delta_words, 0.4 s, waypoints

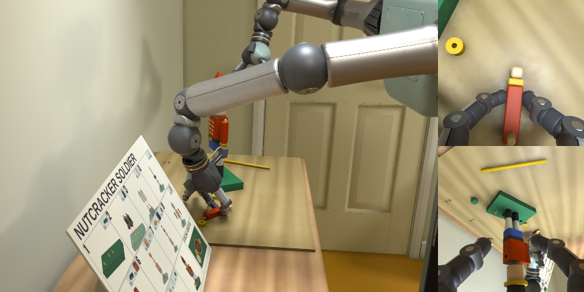R 95 340 1553, -24 86 -44, 89 1 -46, 45, tips 0 -32 145, 23 102 129, 0 31 147, -23 102 129. L 7 563 1175, 34 88 32, 68 1 -74, 13, tips 0 20 145, 23 -100 131, 0 -11 146, -23 -101 131. Base. Camera 590, 1 32 95, 100 -2 0

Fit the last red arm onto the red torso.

R left 29 up 5 near 15 tipnear 3 ccw 3 close 12t500508498i500498502m500489497r500499501 L left 9 up 24 away 11 tipaway 5 cw 5 tipleft 3 close 13t500491497i500510508m500510496r500510509 B500500500
